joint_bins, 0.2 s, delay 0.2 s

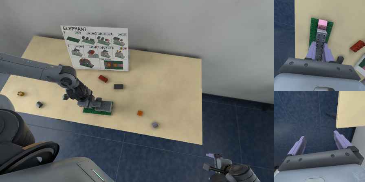R joints -15 5 7 122 20 -109 32, 330 -330 137, 0 0 -100, 84 54 0, 94. L joints 62 86 -112 126 -47 -29 61, 211 389 101, 0 0 -100, 86 51 0, 25. Torso joints 516. Base. Camera 205 34 863, 29 22 -93, 60 -80 0

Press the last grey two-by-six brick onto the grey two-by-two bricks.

128 128 128 128 128 128 128 255 127 127 128 127 130 128 127 2 128 128 128 128
